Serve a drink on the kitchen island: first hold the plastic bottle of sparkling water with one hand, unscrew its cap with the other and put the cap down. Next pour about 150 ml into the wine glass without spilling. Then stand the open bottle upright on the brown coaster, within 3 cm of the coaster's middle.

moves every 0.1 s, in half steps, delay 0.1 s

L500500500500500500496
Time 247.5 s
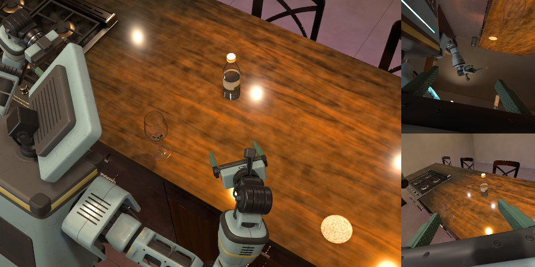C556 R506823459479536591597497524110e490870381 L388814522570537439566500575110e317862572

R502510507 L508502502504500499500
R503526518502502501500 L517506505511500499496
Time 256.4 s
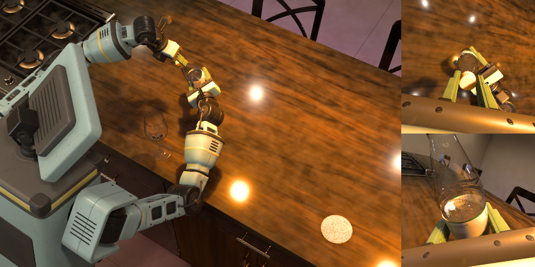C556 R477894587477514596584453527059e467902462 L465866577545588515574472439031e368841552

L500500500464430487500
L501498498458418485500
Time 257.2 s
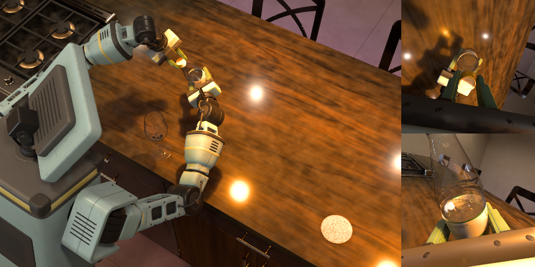C556 R477893587478513597585453526059e467902462 L465866577545588514567456561031e369844551

L502498499455410482500
L504498501455410482500
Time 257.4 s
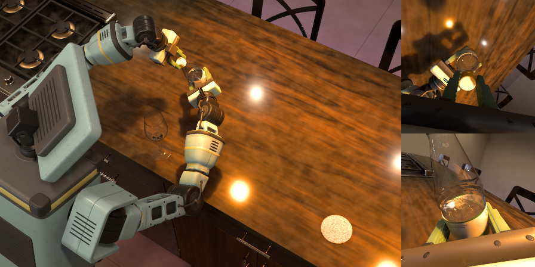C556 R477893587478513597585453526059e467902462 L464866576545588514531470590031e369845551

L504496501455410482500
L503496503455410482500
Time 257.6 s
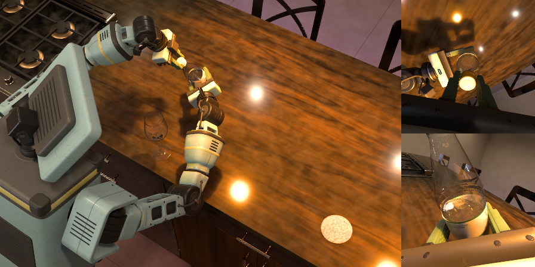C556 R477893587478513597585454526059e467902462 L465866576545588514506482598031e370845551

R494502498 L503496503457410483500e505514497
L503498503457408483500
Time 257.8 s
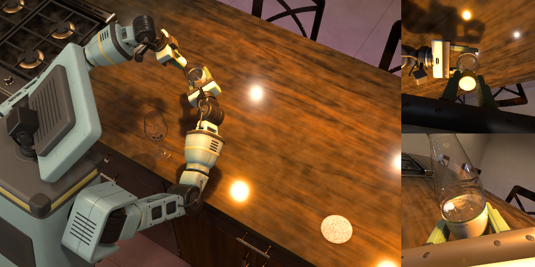C556 R477893587478513597585454526059e467902462 L465866576545588513472499596031e370846551

L503498503457410483500
L501494502457408483500
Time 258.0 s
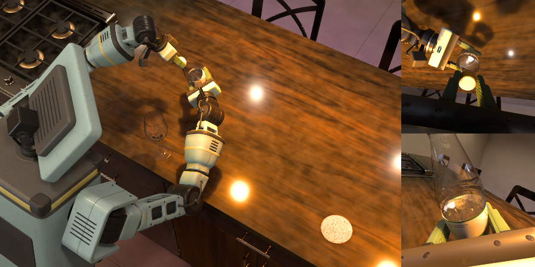C556 R477894587478513597585454526059e467903462 L465866576545588513442517580031e371848550

L501496502457408485500
L501498502457408485500
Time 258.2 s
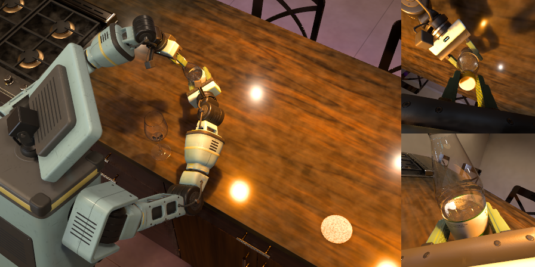C556 R477893587478513597585454526059e467903462 L465866576546588513421533552031e371848550

L501498504457408485500
L501498504457410483500
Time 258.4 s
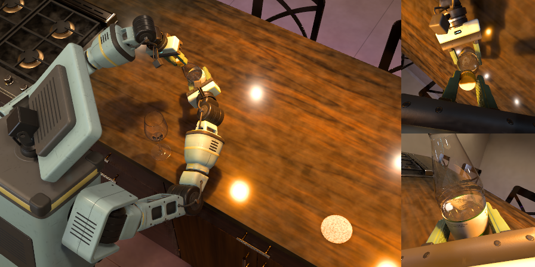C556 R477894587478513597585453526059e467903462 L465866576545588514411543516031e372849549

L501498504457410483500e508514494
L501498504457408485500
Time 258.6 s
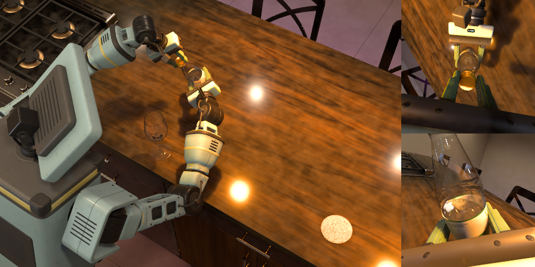C556 R477894587478514597584453526059e467903462 L465866576546588513415547478031e372850549

L501498502457410485500
L501498504457408485500
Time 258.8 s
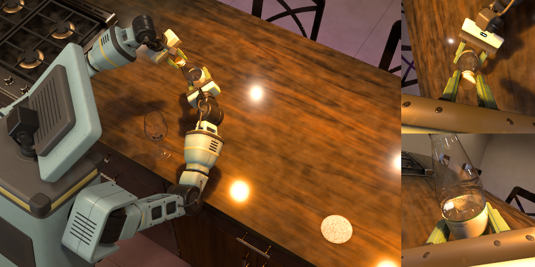C556 R477894587478513597584452526059e467903462 L465866576545588514430545444031e373851548

L499498504457410485500
L500500500462426487500
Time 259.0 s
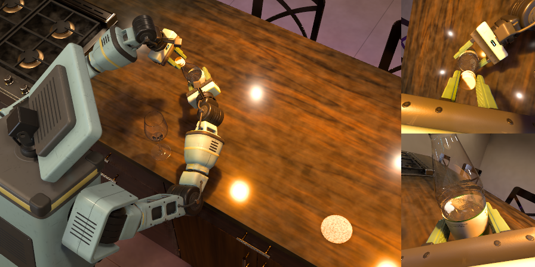C556 R477894587478513597584452526059e467903462 L465866576545588514457536417031e374852547

L501500498472444489500
L498498499485468495500
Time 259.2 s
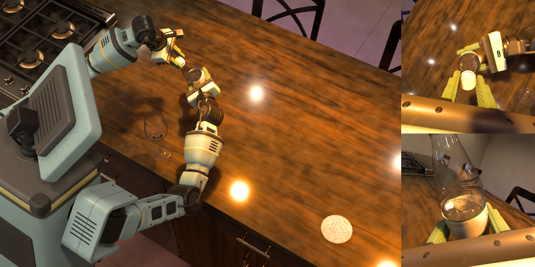C556 R477894587478513597584452526059e467903462 L465866577546588514485524404031e374853547

L496494499
L496494499
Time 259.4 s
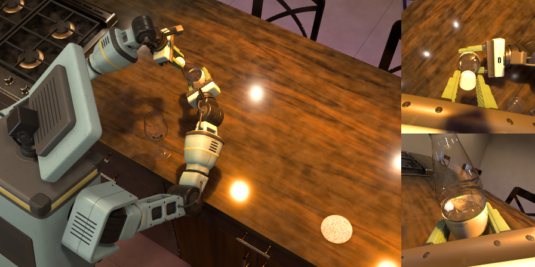C556 R477894587478513597584452526059e467903462 L465865576546588515499517402031e374853547

L496494499
hold
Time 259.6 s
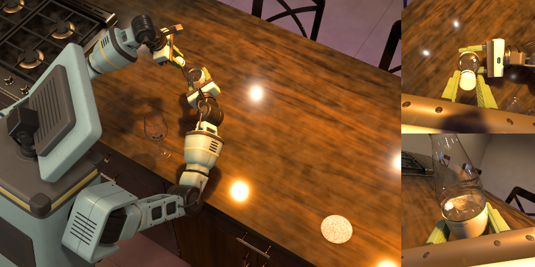C556 R477894587478513597584452526059e467903462 L464865576546588515499517401031e374853547

hold
hold
